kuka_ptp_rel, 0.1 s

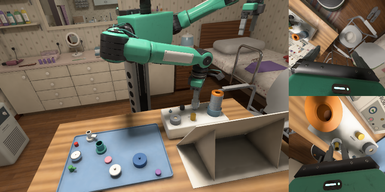R joints 98 32 -108 102 -86 75 46, 568 -119 144, 0 0 -100, 39 -92 0, 25. L joints 121 39 -102 92 -66 97 -128, 597 213 414, 0 0 -100, 0 100 0, 110. Torso joints 645. Base. Camera 927 -697 579, -69 49 -53, 62 78 -8

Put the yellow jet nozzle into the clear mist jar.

R: PTP_REL {A1 0.08, A2 0.00, A3 0.06, A4 0.01, A5 0.08, A6 0.08, A7 -0.01}
